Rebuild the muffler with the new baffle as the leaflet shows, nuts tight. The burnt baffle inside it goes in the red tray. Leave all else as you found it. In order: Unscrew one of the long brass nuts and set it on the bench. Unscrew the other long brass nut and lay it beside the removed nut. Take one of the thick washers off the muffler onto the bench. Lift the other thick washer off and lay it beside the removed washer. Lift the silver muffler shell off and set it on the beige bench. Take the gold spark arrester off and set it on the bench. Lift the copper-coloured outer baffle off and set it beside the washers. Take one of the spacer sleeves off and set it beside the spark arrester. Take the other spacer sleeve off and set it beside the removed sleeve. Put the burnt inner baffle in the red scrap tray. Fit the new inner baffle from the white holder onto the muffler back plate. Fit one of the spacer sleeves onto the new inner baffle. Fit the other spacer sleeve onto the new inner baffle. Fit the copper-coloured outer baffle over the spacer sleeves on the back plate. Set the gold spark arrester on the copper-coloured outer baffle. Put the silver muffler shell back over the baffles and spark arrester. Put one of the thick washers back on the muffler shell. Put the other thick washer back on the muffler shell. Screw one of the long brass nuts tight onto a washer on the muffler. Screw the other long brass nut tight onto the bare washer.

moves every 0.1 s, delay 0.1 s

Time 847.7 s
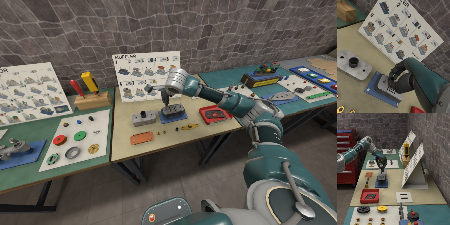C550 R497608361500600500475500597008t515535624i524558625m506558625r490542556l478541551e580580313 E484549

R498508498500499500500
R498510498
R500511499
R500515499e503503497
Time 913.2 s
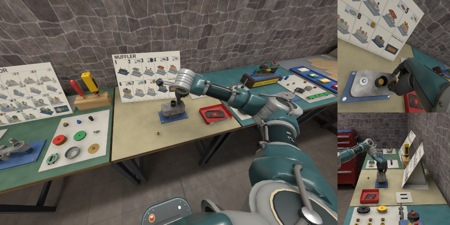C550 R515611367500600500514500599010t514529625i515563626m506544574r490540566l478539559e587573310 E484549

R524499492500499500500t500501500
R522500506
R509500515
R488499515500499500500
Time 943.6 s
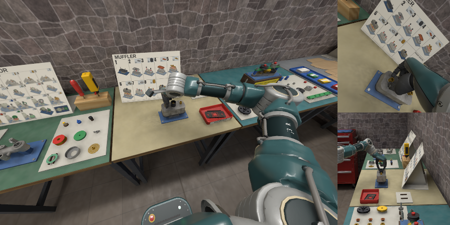C550 R496612361500600500471500596007t515531625i515563625m506543574r490540566l478539559e583564314 E484549

hold
Rt500505500i500495500
hold
Rt500506500i501495500
Rt500500499i501494500
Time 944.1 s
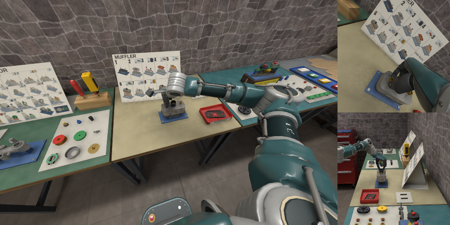C550 R496612361500600500471500596003t515533625i516559626m506543574r490540566l478539559e583564314 E484549

R499500499t500505498i501495498
Rt501511496i502489496m500500498r500500498l501501498
Rt502519494i503485493m500500497r500500497
Rt502519494i503484494m500500497l501501497
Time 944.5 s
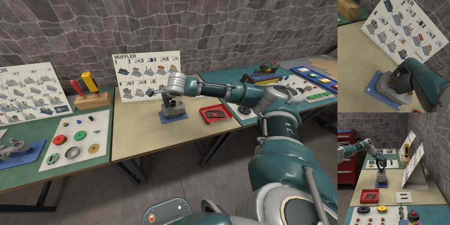C550 R496612361500600500471500596001t515534624i517557625m506544572r490540564l479540558e583564314 E484549

R499499498500506500500m500500497r500500497
R499499498500517500500m500500497r500500497l500500498
R499499499500525500500t502517494m500500497l500500498
R499499499500528500500i501483493m500500497r500500497l500500498
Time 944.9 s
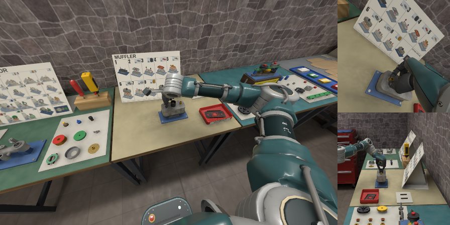C550 R496612361500600500492500600000t514536624i518558626m506544569r490540561l479540555e579565316 E484549

R499499499500529500500
R500499499500529500500t506517494m500500497r500501497l500501498e477500511
R500499499500528500500
R500499499500528499500t507517494m500500497r500501498l500501498
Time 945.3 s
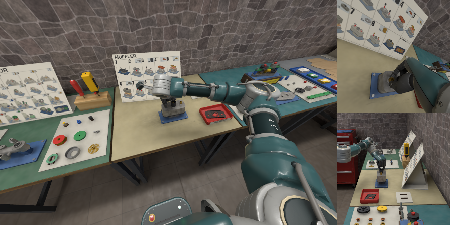C550 R497612361499600500534500594000t513535624i517557625m506544565r490541558l479541553e569566321 E484549

R499499499500525499500e479500508
R499499498500519500500e485492506
R500499498500512500500t507517494i501484494m500501499r499501499l500501499
hold
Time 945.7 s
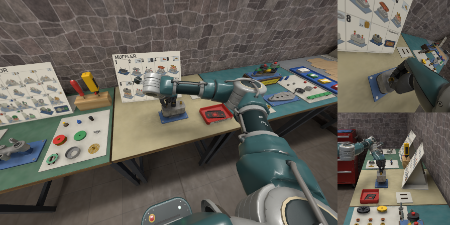C550 R497612361500600500560500580000t513535624i517557625m506544563r490541557l478541552e562565323 E484549

hold
Rt508518494i503484494r500501499
hold
Rt503509497i501492497e500496500
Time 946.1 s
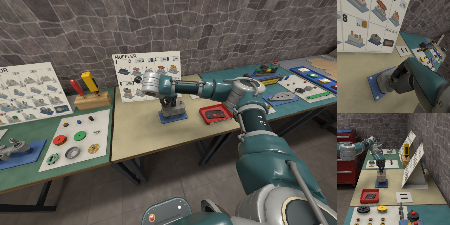C550 R497612361500600500560500580001t515535624i517558626m506545563r490542556l478542551e562565323 E484549

R499498499t499500500i499500500r500499500
R499495499t499499500i499501500e500490501
R499490499t499499500i499502500e501487501
R499484499t500498500i499502500e499484501
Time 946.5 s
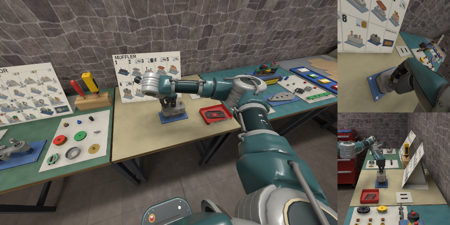C550 R497611361500600500560500580004t514533625i516559626m506545563r490542556l478542551e562563324 E484549

R499482498t500497500i499503500m500500501r500500501l500500501
R499485499t501496500i500505500m500501504r500498503l500499501
Rm500499504r500499505l500498503
R500498499i500503500m500499507l501498506
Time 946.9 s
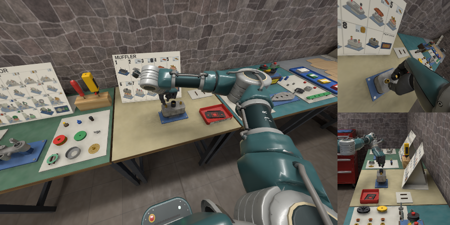C550 R497605361500600500560500580009t514530624i515563626m507545565r490540558l478542552e562558324 E484549

Rt501499500m500499504r500502505l501499503e499489500
Rm500501504r500501504l501498503e499490500
Rm500500502l501499503
Rm500500502r500500502
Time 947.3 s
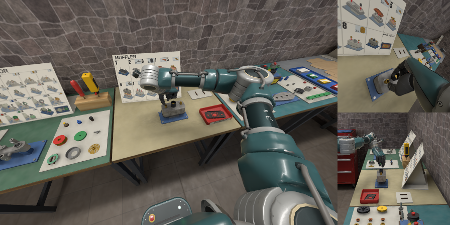C550 R497606361500600500560500580011t515529624i515565626m507544571r490541564l479539557e562556324 E484549

Rm500500502
R500496499500498499500t500495500i499504500r500499501l500500501
R501490498500495499500t500489500i499510500m500500502r500499501e505487498
R506484496501491500500t500485500i500515500e515479494
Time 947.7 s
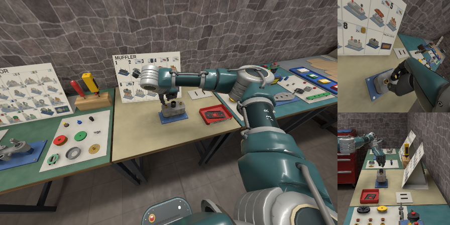C550 R497604360501600500557500582017t515525625i515569626m507544573r490540566l479539559e563553323 E484549

R512481493501487500500t500485500i500515500
R518481491500484500500
R523482490499482500500
R525484488499481500500
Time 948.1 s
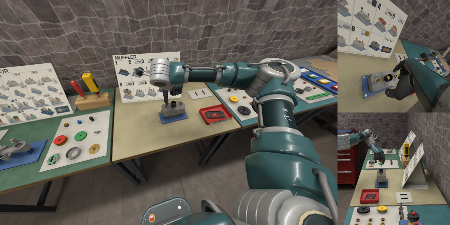C550 R503597358500600501541499591038t515511625i515583626m507544574r490540566l479539559e571548320 E484549

R526485487500481500500t500499500
R525486487500482500500
R526486488500482500500
R526485488500481500500
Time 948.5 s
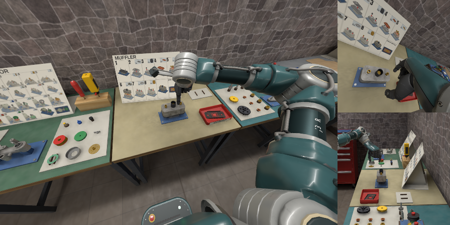C550 R514591353500600500514500599039t515509625i515584626m507544574r490540566l479539559e589548310 E484549

R526486488500481499500
R524490488500483499500
R522496490500485500500
R516502492500487500500
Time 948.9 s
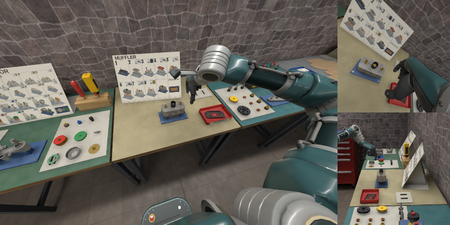C550 R525586349501600501487499599039t515509625i515584626m507544574r490540566l479539559e603550296 E484549

R509507495500491500500
R502507497499495500500
hold
R499500499500499500500
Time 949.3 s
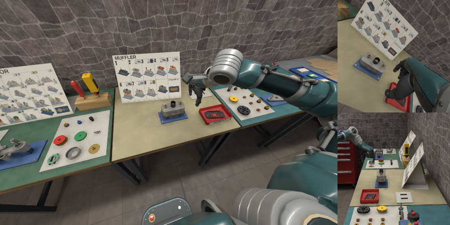C550 R529589347501600500475500597039t515509625i515584626m507544574r490540566l479539559e609552289 E484549

hold
hold
hold
hold
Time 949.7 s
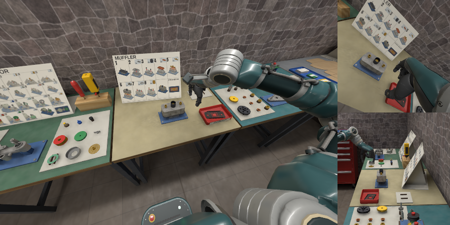C550 R529589347500600500474500597039t515509625i515584626m507544574r490540566l479539559e609552288 E484549

hold
hold
hold
hold
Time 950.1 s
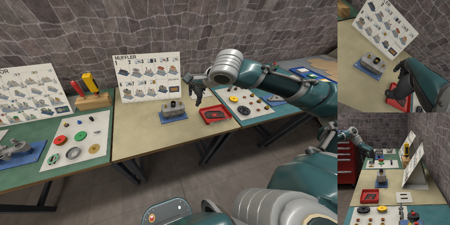C550 R529589347500600500475500597039t515509625i515584626m507544574r490540566l479539559e609552288 E484549

hold
hold
hold
hold
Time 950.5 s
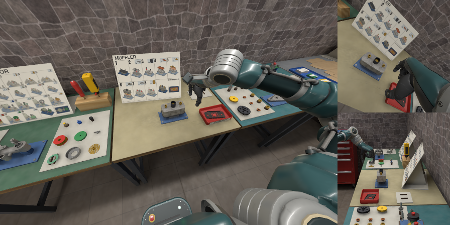C550 R529589347500600500475500597039t515509625i515584626m507544574r490540566l479539559e609552288 E484549

done
